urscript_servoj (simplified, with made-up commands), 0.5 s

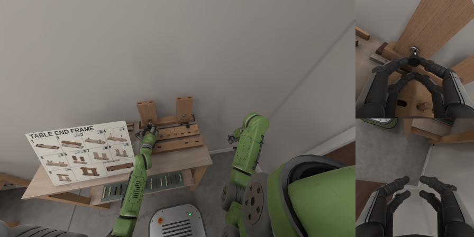R joints 35 -28 70 76 127 139 77, 400 -421 914, 14 -10 -99, 96 25 11, 20, tips 19 -18 147, 18 18 146, -18 18 147, -18 -18 147. L joints -17 -24 28 94 152 25 -38, 598 75 928, 96 -15 -21, 0 -81 58, 18, tips 19 15 146, 18 -19 146, -18 -4 146, -18 6 145. Torso joints 711. Base. Camera 109 -14 1556, 65 -11 -75, -17 -98 0
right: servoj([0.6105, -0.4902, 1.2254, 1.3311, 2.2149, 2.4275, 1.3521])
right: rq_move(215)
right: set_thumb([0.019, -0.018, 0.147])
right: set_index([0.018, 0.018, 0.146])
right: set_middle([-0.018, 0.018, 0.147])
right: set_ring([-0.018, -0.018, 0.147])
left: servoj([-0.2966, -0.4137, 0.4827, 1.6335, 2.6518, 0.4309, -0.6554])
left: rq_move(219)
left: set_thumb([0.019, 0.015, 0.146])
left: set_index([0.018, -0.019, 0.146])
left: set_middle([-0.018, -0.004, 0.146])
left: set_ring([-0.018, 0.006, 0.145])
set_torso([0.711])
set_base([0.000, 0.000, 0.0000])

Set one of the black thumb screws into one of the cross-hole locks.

left: servoj([-0.3023, -0.3728, 0.4955, 1.6011, 2.6337, 0.4871, -0.6675])
left: rq_move(249)
left: set_thumb([0.019, -0.013, 0.130])
left: set_index([0.018, 0.021, 0.122])
left: set_middle([-0.018, 0.035, 0.116])
left: set_ring([-0.018, -0.031, 0.117])
set_base([0.000, 0.000, 0.0002])
